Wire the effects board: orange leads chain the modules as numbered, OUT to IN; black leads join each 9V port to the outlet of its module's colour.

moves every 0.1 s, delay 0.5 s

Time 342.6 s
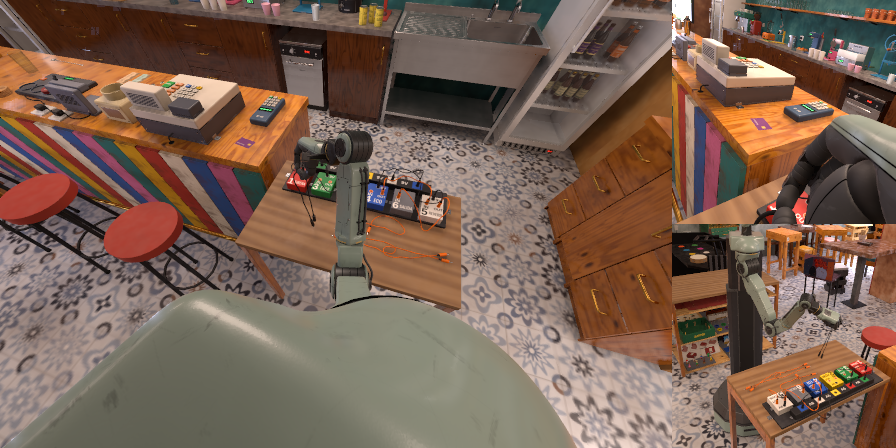C557 R473624384455589499468484593000t522546629i525563632m508553579r487551570e512644301 E538557

hold
hold
hold
hold
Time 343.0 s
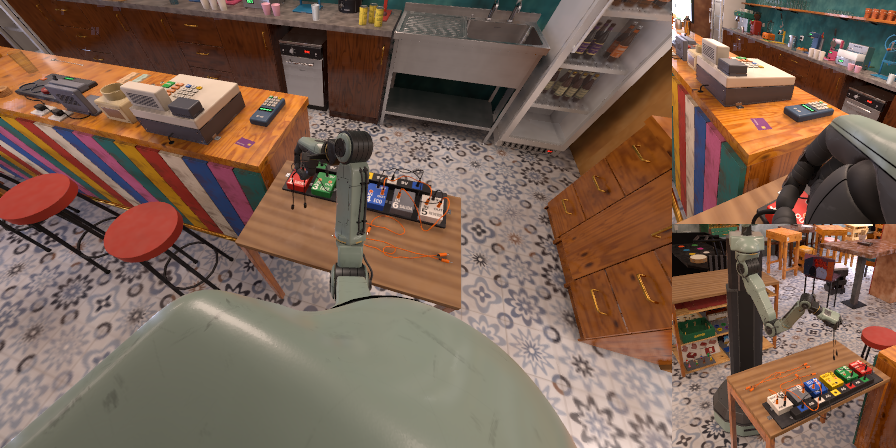C557 R473624384455589499468484593000t522546629i525563632m508553579r487551570e512644301 E538557

R501504499
R502509496
R506515491
R509518485
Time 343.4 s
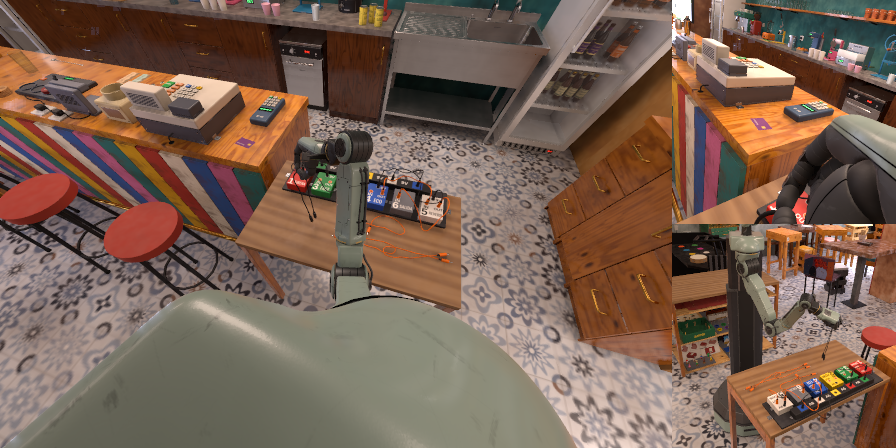C557 R473624384455589499468484593000t522546629i525563632m508553579r487551570e512644301 E538557

R513521479500499500500
R517522474
R518522472499497500500
R518524473499496500500
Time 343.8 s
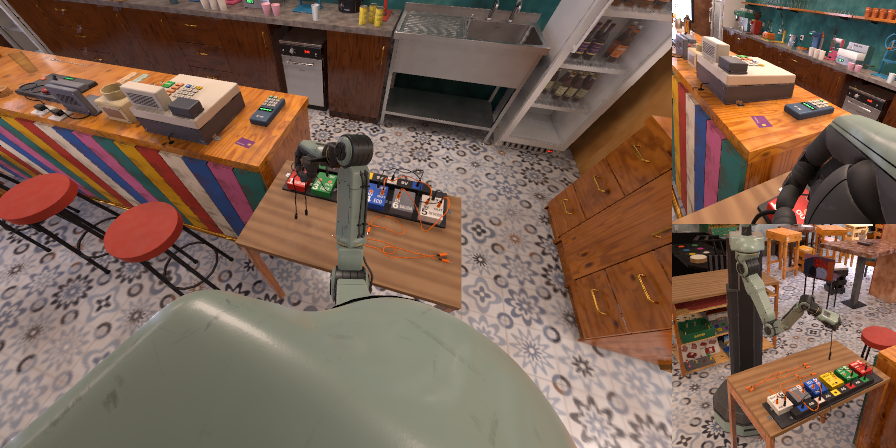C557 R474627383455589499468484593000t522546629i525563632m508553579r487551570e512645300 E538557

R517526474499494500500m500500499r500500499
R516527475499493499500m500500498
R515529477499493498500m500500499
R514530478498493497500
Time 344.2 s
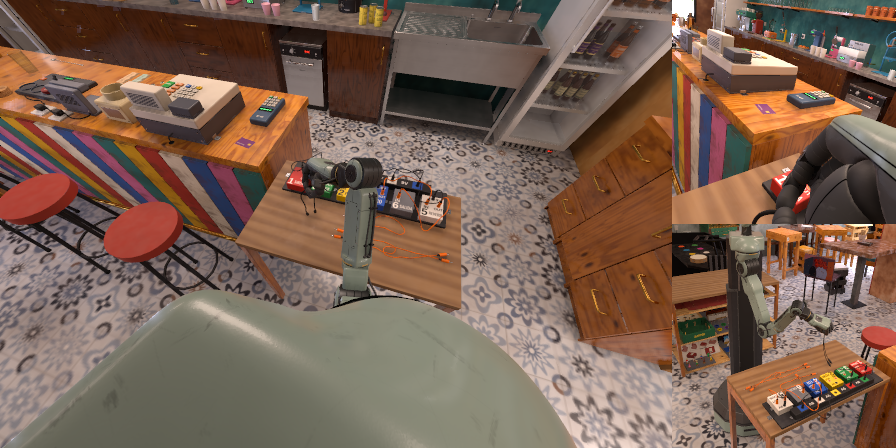C557 R480636373455589499467484593000t522546629i525563632m508553579r487551570e515652288 E538557

R513532480496494495500
R512533481495496494500m500500501
R511533482496497493500
R511534482496497493500r500500501
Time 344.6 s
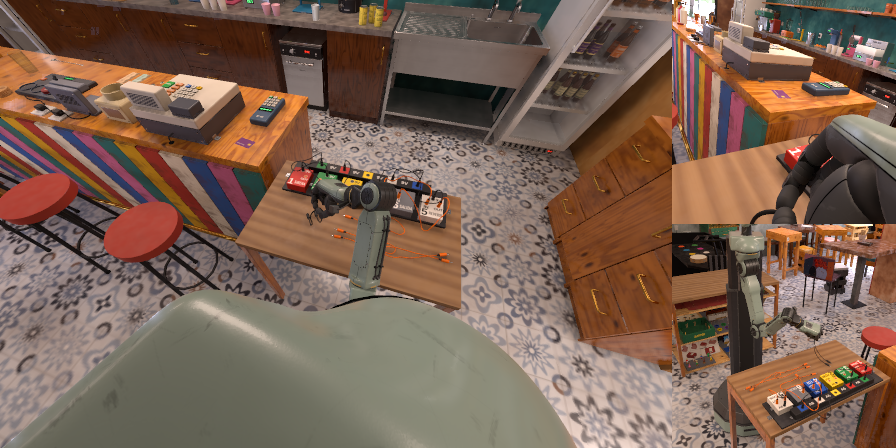C557 R488648362456590495459485590000t522546629i525563632m508553577r487551569e517657276 E538557

R511534482496497494500
R512534482498498496500
R512533482500499497500
R511532482501500497500
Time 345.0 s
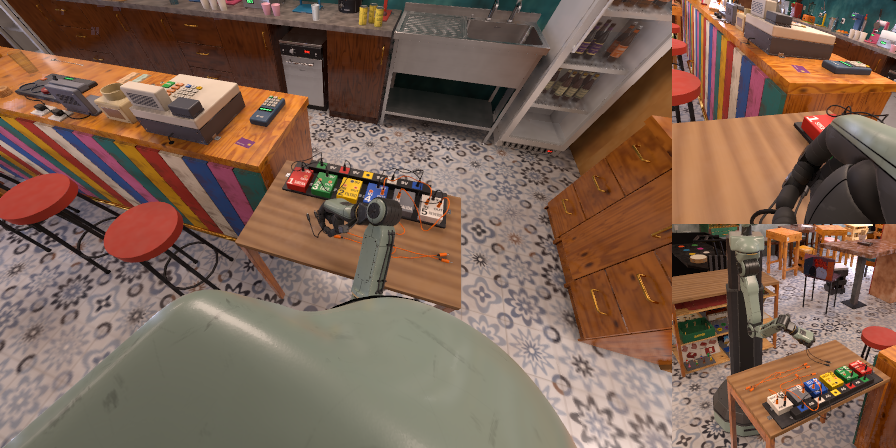C557 R494662352463592487451493587000t522546629i525563632m508553578r487551569e517660266 E538557

R509527484501500496500
R507521488502500495500
R505514492502500496500
R503508495502500497500
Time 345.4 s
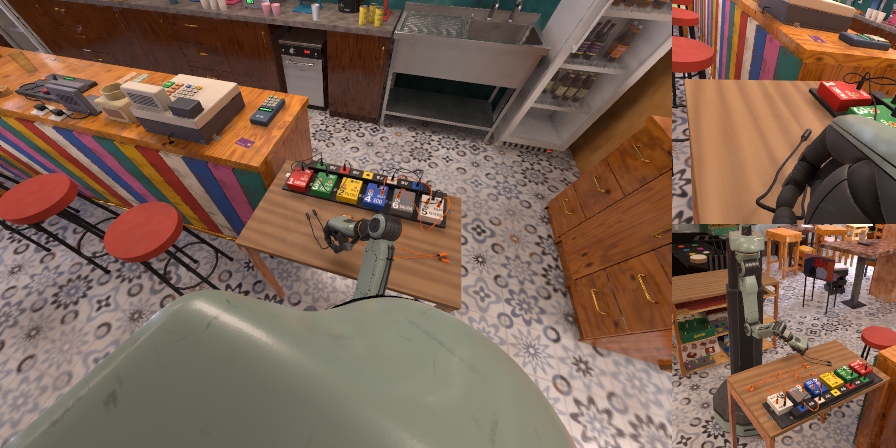C557 R499678344470594482448500585000t522546629i525563632m508553578r487551570e515661257 E538557

R502504498
hold
hold
hold
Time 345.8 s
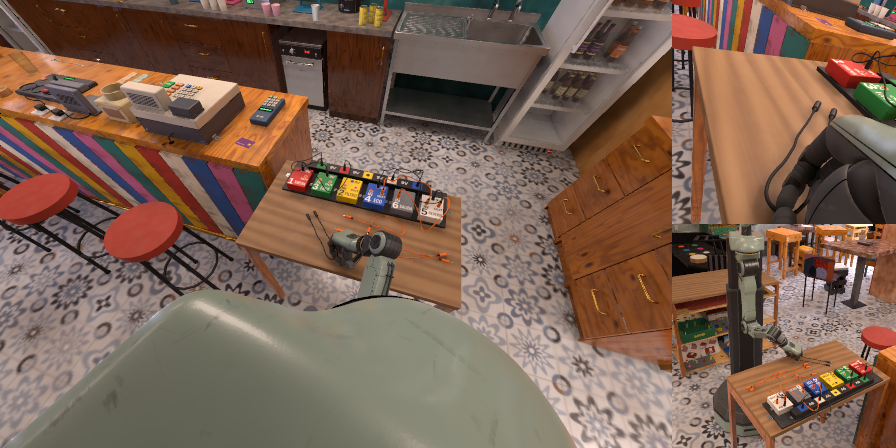C557 R503689338476596485448501585000t522546629i525563632m508553578r487551570e513662247 E538557

R500498500t500501501i500498500m500500501r500500501
R500497500t500489510i497513511m500499505r500499504
R500496500t500472517i495530516m500500507r500498508
R500495500t500466516i495536514m500500507r500498508
R500498500t496467511i496536509m500500507
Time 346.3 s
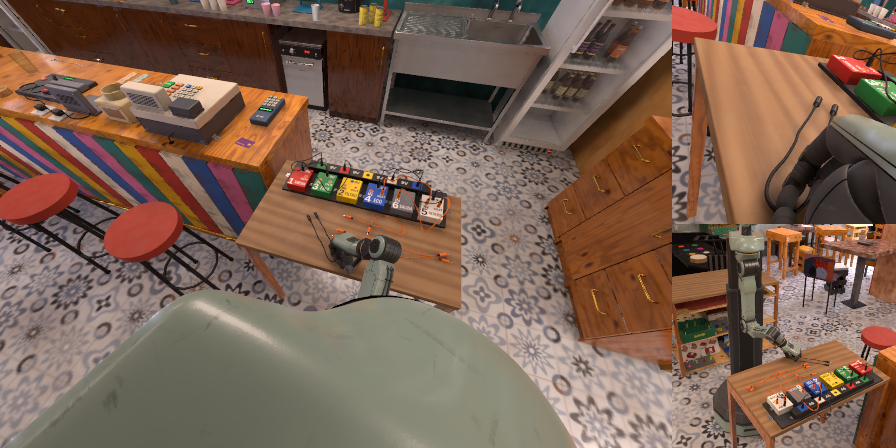C557 R504690337478596486448500585000t522546629i525563632m508553578r487551570e512662244 E538557

R499501500t495470505i497534504
R499502499t495476501i498526500r500500501
R500501498500500500500t496481499i500506500
R501499498t496490498i501493500
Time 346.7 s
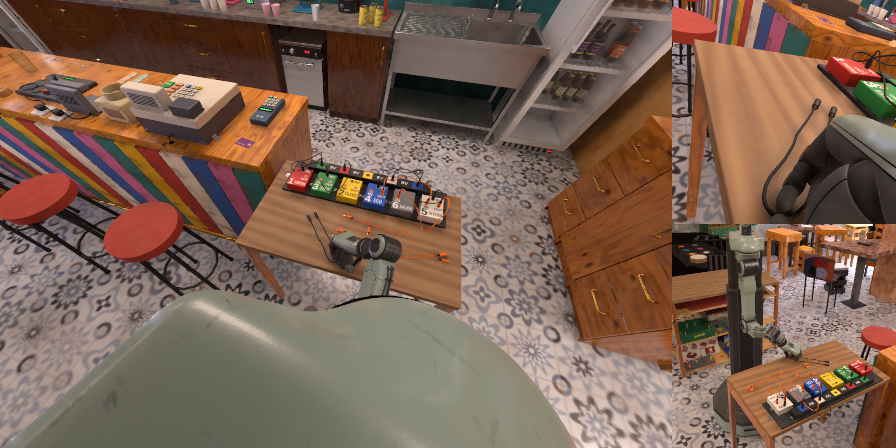C556 R504688338477596486448500585005t523538638i523570640m508552583r487549574e512662245 E538557

R500498499t499502500i501489501
Rt500510501
Rt501511501i500497500
Rt501508500
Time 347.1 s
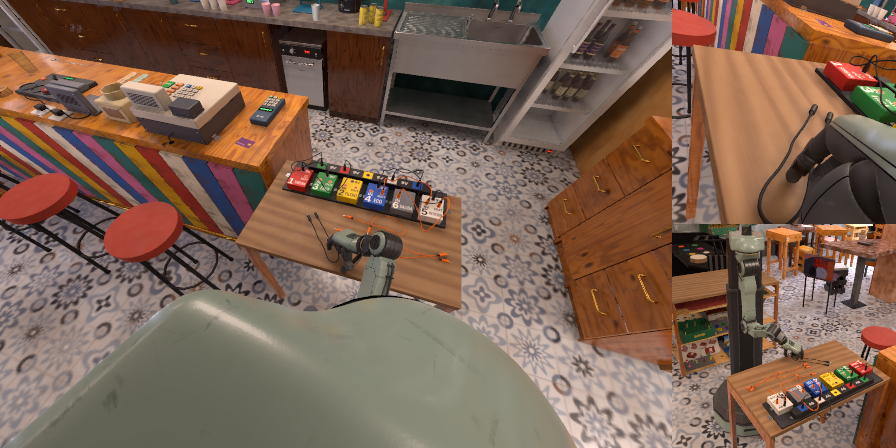C557 R504686337478596486448501585060t522504649i519614650m508552590r487548579e512662246 E538557

hold
hold
hold
hold
